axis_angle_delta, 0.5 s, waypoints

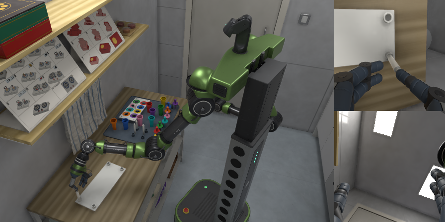R 304 -221 1235, 19 -1 98, -98 1 19, 126, tips 0 -75 146, 12 74 147, -12 74 147. L 484 706 886, -2 21 -98, -11 97 21, 20, tips 0 19 145, 12 -18 147, -12 -18 147. Base. Camera -423 1103 2122, 48 -61 -63, -78 -63 1

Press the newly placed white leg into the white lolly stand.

right position: -0.1 -0.2 0.0; thumb: 0.0 0.0 0.0; index: 0.0 0.0 0.0; middle: 0.0 0.0 0.0
left position: -0.4 -0.7 -2.5; rotation: -0.98 0.22 0.00 0.3; gripper: 2.0; thumb: 0.0 0.0 0.1; index: 0.0 -0.1 0.0; middle: 0.0 -0.1 0.0
base: 0.0 0.0 0.0
